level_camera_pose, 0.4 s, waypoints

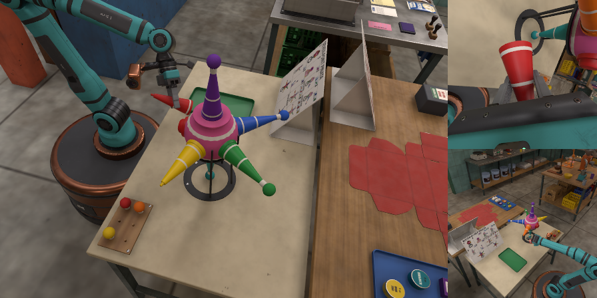R -140 736 811, 20 77 -60, 37 -63 -68, 41. Base. Camera 928, 4 77 64, 100 -6 0
R465684453520577440537437432041 B500500500

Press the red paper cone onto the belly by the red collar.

R457673425530578445491444417031
